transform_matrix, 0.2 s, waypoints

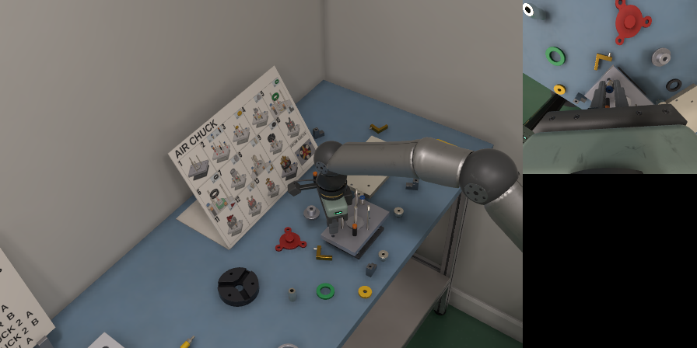R 627 218 89, 0 0 -100, 93 -36 0, 14. Base. Camera -197 790 1256, 64 -31 -70, -51 -85 -9
matrix: 0.363 0.932 0.002 0.627 0.932 -0.363 0.003 0.218 0.003 0.001 -1.000 0.089; gripper: 0.014
base: 0.000 0.000 0.000

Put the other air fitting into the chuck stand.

matrix: 0.345 0.938 0.001 0.626 0.938 -0.345 0.003 0.218 0.003 0.000 -1.000 0.085; gripper: 0.007
